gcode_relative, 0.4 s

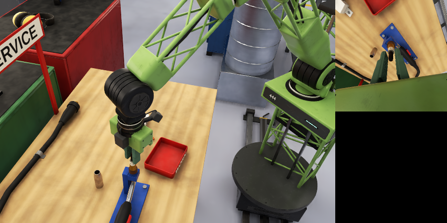R 943 31 170, 0 0 -100, -29 96 0, 19. Camera 1187 523 841, -44 -61 -66, -83 56 4

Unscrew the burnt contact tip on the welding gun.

G91 G1 X-0.6 Y0.8 Z-0.2 A0.0 B0.0 C-35.6 S19.1
